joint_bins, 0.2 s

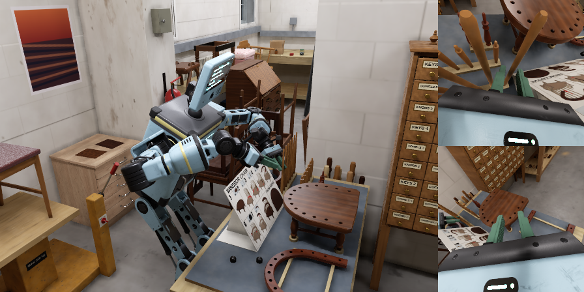R joints 149 69 -100 105 -71 47 -2, 578 -280 1205, 67 55 -50, 63 -77 -1, 30. L joints 97 67 -80 136 -140 55 55, 494 203 948, 69 -34 -64, -44 -90 1, 24. Torso joints 407. Base. Camera 890 -1379 1755, -40 83 -39, 91 42 -2

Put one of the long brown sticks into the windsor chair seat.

128 128 128 128 128 128 128 69 128 122 122 120 123 125 130 55 128 128 128 128
